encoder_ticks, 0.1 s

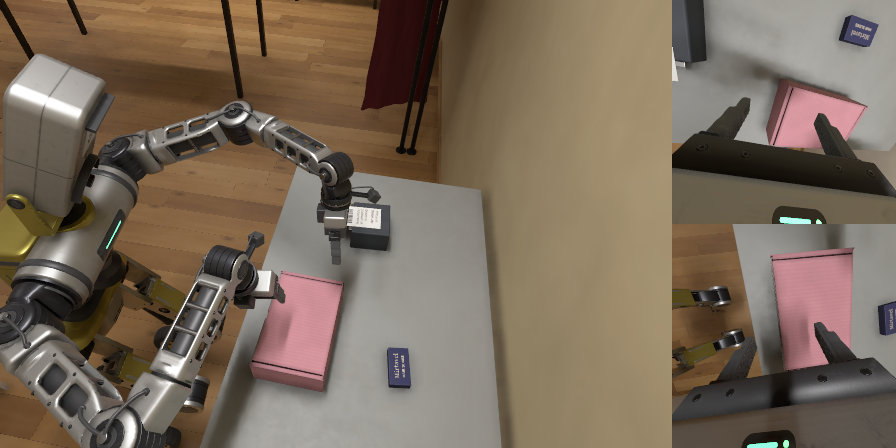R joints 96 37 -80 110 -85 85 -15, 421 -64 185, 14 26 -96, 99 -3 14, 81. L joints 106 19 -101 59 -66 80 35, 582 89 184, 8 -25 -97, -6 -97 24, 90. Torso joints 321. Base. Camera 581 -505 977, -1 64 -77, 100 5 3
3142,2466,1141,3302,1086,3012,1880,81,3249,2268,894,2714,1300,2960,2443,90,321,0,0,2048

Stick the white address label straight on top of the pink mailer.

3141,2466,1140,3300,1085,3011,1879,81,3249,2267,894,2711,1300,2960,2441,90,321,-5,0,2072
